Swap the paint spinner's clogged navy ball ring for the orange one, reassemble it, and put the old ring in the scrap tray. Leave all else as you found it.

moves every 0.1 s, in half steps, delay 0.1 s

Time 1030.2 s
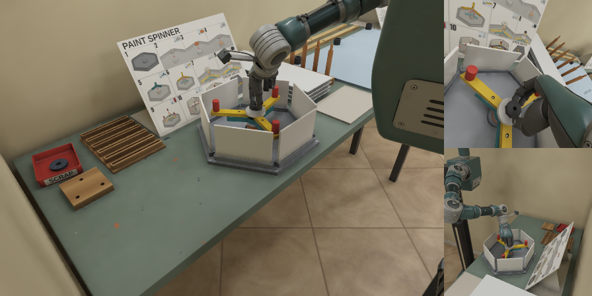C538 R519608443500600501501499600023t506527623i524566624m506565624r490543556l478542551e594533441

hold
hold
hold
R500500497500500500500
hold
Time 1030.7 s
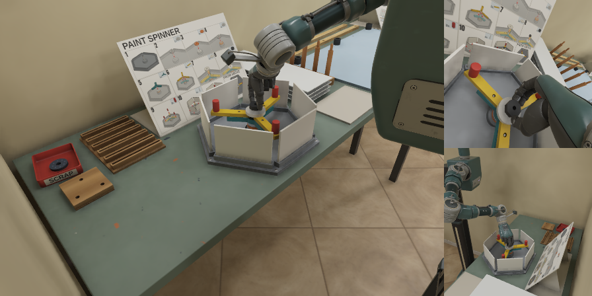C538 R520608443499600501492499600024t509527623i524567625m505565624r490543556l478542551e596532441

Rt520528489i497485495
hold
Rt513520494i498489497m500492498
Rt505506499i499497499m500498499
Rt500499500i500501500m500501500
R500500497t501499500i500502500m500501500
Rt502499500i500502500m500502500
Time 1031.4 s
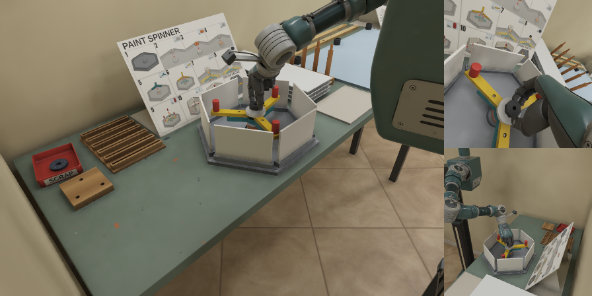C538 R520608443499600501491499600026t508526623i524568625m506566624r490543556l478542551e596532441

Rt502498500i500502500m500502500
Rt503493500i500506500m500507500r500499502l500499501
Rt505487501i500512501m500512501r500498504l500498504
Rt505490501i500509501r500497505l501497504
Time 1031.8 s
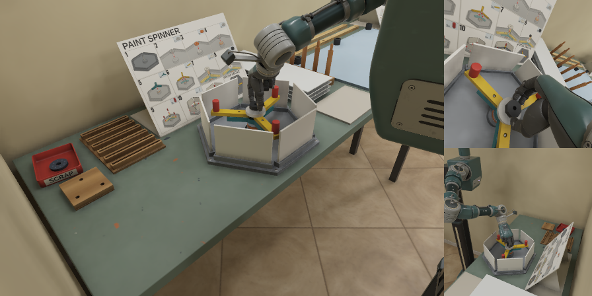C538 R520608443499600501492499600033t510522623i524571625m506569624r490543556l478542551e596532441

Rt503495501i500504500r500499506l501499505
Rm501502500
Rt501501500r500500504l500500503
R500494497
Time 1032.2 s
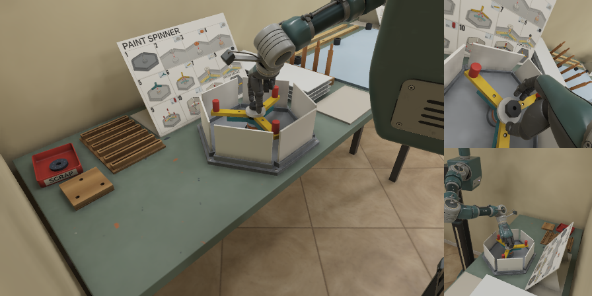C538 R520608443499600501492499600052t514513624i524580625m506579625r490541563l479539557e596532441

R500476497500502500500m500501500l500500502
R499454499r500500501
R502430496499502499500
R506416489
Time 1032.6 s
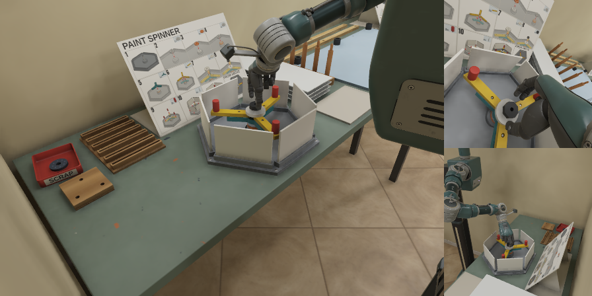C538 R520603443499600501493499600052t515513624i524580625m507580625r490540565l478539559e597531441

R518418469
R530432453
R531452451
R525470462
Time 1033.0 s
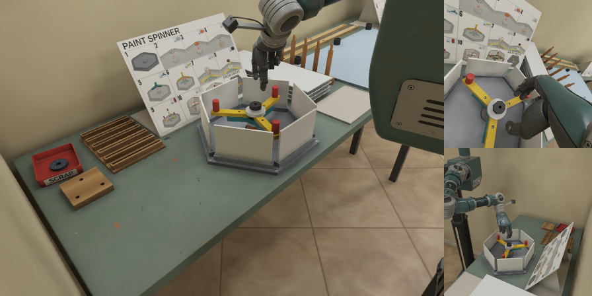C538 R523587438500600500493500600052t515514624i524580625m506581625r490540566l478539559e601526441

R512486478499500499500
hold
hold
hold
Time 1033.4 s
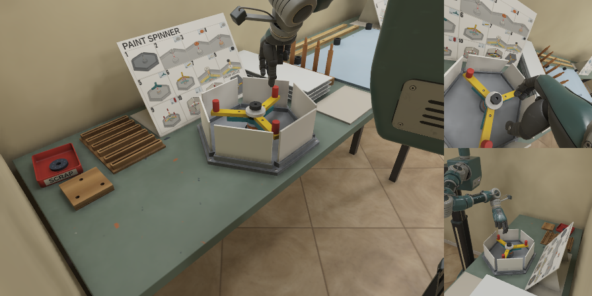C538 R526583433500600500493500600052t515514624i524580625m506581625r490540566l478539559e602525441

hold
hold
hold
hold
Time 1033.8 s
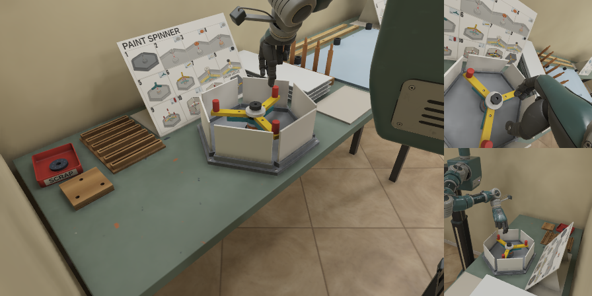C538 R526584433500600500493500600052t515514624i524580625m506581625r490540566l478539559e602525441

hold
hold
hold
hold
